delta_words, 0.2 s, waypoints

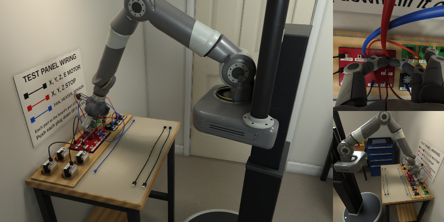R -381 649 1114, -38 92 12, 25 -2 97, 0, tips 0 -13 158, 30 95 176, 0 10 160, -30 95 176. Base. Camera 694, 0 45 89, 100 1 0

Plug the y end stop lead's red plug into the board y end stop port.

R down 1 tipnear 1 cw 1 tipright 3t500511493i500500500m500482488r500500500 B501500500
